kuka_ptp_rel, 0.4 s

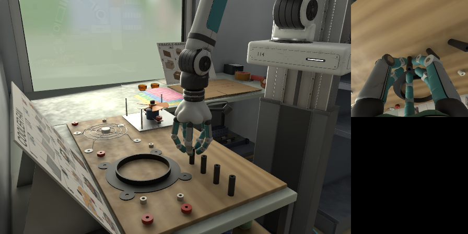R joints 6 44 115 -1 21 -2, 513 -51 884, 0 -1 -100, 100 -7 0, 28, tips 0 -22 147, 21 -7 147, 13 18 146, -13 18 146, -21 -7 147. Torso joints 809. Base. Camera 1072 445 1243, -66 -67 -33, -71 70 1

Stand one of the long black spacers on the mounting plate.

PTP_REL {A1 -0.02, A2 0.63, A3 -0.19, A4 -0.02, A5 -0.44, A6 0.04}
GRIP(25.5)
SET_thumb({thumb_x 0.0, thumb_y 2.1, thumb_z 0.0})
SET_index({index_x -2.1, index_y 0.1, index_z 0.0})
SET_little({little_x 2.1, little_y 1.1, little_z 0.0})
